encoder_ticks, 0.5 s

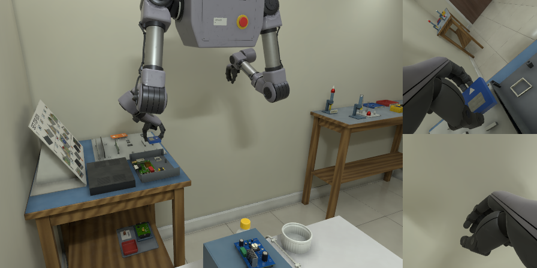R joints -14 10 132 0 -61 0, 440 -316 292, 34 -14 -93, 94 10 33, 14, tips 15 32 124, 22 62 125, 5 62 126, -11 41 66, -27 38 59. L joints -31 12 120 48 -75 -93, 233 211 82, 21 -1 -98, -2 100 -1, 50, tips 15 -13 124, 23 -77 125, 5 -78 125, -12 -42 56, -28 -40 51. Torso joints 639. Base. Camera -1020 515 566, 86 -38 -34, -40 -92 1
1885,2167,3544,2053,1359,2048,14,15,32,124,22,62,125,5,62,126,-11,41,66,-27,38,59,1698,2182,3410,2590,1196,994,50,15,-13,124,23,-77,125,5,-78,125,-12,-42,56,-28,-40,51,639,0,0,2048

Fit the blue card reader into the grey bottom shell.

1884,2165,3544,2052,1359,2047,15,15,32,125,22,62,125,5,62,126,-11,41,67,-27,38,59,1595,2184,3376,2612,1305,904,35,17,-40,119,22,-63,122,5,-64,121,-12,-42,57,-27,-40,51,639,0,0,2048
